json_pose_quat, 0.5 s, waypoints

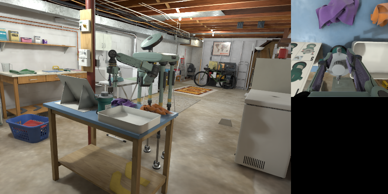R 704 -18 224, 0 0 -100, 0 100 0, 41. Base. Camera 1850 999 478, -83 -50 -22, -53 85 5
{"arm": {"position": [0.704, -0.018, 0.224], "rotation": [0.001, 0.001, -1.000, 0.000], "gripper": 0.041}, "base": [0.000, 0.000, 0.000]}

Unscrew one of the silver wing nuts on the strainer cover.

{"arm": {"position": [0.711, -0.021, 0.166], "rotation": [0.000, -0.024, -1.000, 0.001]}}
